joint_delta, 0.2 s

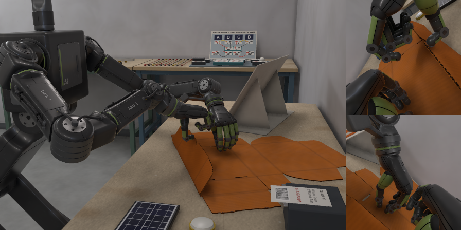R joints 54 34 -66 111 23 -58 47, 531 -31 76, 31 16 -94, 82 44 35, 29, tips 16 16 107, 16 77 107, 6 44 74, -10 40 66, -21 39 60. L joints 51 16 -42 70 69 -64 -40, 587 27 20, 9 -16 -98, -39 90 -18, 9, tips 16 -35 125, 21 -59 125, 4 -59 125, -13 -60 122, -28 -61 109. Torso joints 370. Base. Camera 629 -1134 434, -16 95 -25, 99 16 -2

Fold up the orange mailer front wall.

R564516510561595403500501t500499501i500500500m500500500r500500500l500500500 L493501498496499503495512t500512502i500500500m500500500r500500500l500501500 B500500500
